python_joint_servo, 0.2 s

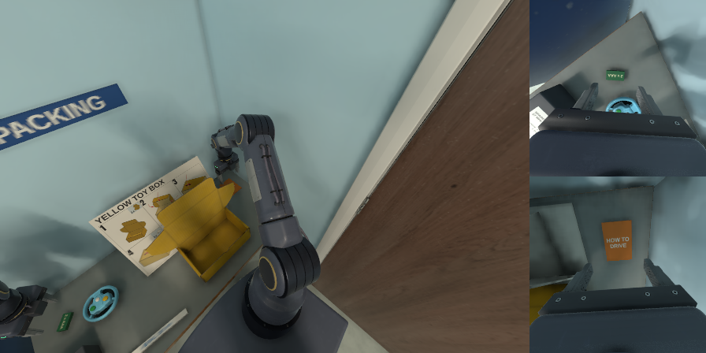R joints 25 53 -3 65 -20 54 -13, 551 -444 110, -1 0 -100, -5 -100 0, 94. L joints -4 56 -24 78 -10 38 47, 586 310 108, 11 13 -99, 75 -66 0, 70. Torso joints 566. Base. Camera 23 -62 827, 41 -51 -75, -78 -62 0
right.servo_j([0.429, 0.929, -0.045, 1.142, -0.345, 0.948, -0.221])
right.gripper.move(0.094)
left.servo_j([-0.071, 0.982, -0.420, 1.356, -0.174, 0.662, 0.824])
left.gripper.move(0.070)
torso.move(0.566)
base.move(0.000, 0.000, 0.000)

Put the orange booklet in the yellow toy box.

right.servo_j([0.436, 0.956, -0.046, 1.124, -0.343, 0.925, -0.217])
left.servo_j([-0.053, 0.998, -0.425, 1.337, -0.170, 0.655, 0.825])
